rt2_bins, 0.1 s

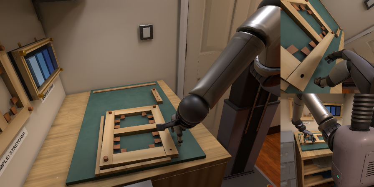R 124 -536 52, 1 0 -100, -99 15 -1, 55, tips 13 6 104, 20 73 105, 5 73 105, -8 34 55. Base. Camera 514 -708 449, -88 13 -46, 18 98 -8

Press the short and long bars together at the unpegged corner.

0 128 128 123 129 129 126 83 128 128 128 128 128 128 128 128 128 128 128 128 128 128 128
